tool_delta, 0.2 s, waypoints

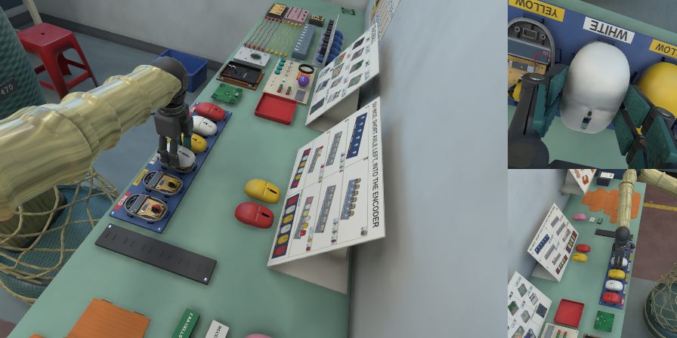R -145 570 538, 0 100 1, 29 -1 96, 62. Camera 632, 10 75 65, 99 -13 0

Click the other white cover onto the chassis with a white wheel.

R500500513499500500490
